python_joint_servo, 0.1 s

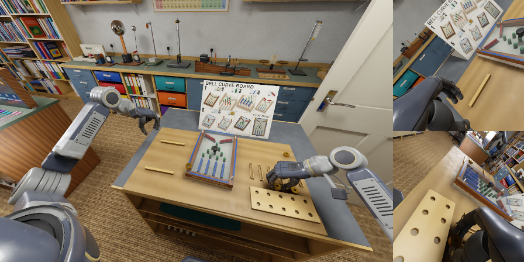R joints 66 62 -75 89 94 -85 -61, 452 -245 38, 0 0 -100, 18 98 0, 20, tips 15 28 124, 24 62 125, 7 62 125, -10 40 60, -21 40 54. L joints 61 71 -57 84 73 -82 -12, 552 331 151, 0 0 -100, -90 43 0, 39, tips 15 -20 125, 24 -74 125, 6 -73 125, -10 -41 66, -21 -40 59. Torso joints 553. Base. Camera 116 18 563, 74 16 -65, 21 -98 0
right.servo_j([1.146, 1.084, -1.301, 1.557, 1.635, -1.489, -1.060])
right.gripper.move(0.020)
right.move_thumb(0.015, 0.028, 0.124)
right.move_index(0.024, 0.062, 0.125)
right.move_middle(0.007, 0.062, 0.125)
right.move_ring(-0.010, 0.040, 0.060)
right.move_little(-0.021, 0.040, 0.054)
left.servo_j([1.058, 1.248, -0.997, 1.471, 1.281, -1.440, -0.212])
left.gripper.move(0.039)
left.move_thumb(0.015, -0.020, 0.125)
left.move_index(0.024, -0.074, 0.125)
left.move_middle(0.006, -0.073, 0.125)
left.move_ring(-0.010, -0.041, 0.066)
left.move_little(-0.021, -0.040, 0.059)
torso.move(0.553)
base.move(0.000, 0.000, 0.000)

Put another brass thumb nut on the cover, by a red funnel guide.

right.servo_j([1.078, 1.124, -1.260, 1.572, 1.629, -1.466, -0.927])
right.gripper.move(0.005)
right.move_thumb(0.017, 0.043, 0.120)
right.move_index(0.023, 0.055, 0.123)
right.move_middle(0.006, 0.055, 0.122)
right.move_ring(-0.010, 0.041, 0.058)
right.move_little(-0.021, 0.040, 0.053)
left.servo_j([1.058, 1.248, -0.997, 1.469, 1.281, -1.439, -0.213])
left.gripper.move(0.038)
left.move_index(0.024, -0.073, 0.125)
left.move_little(-0.022, -0.040, 0.058)
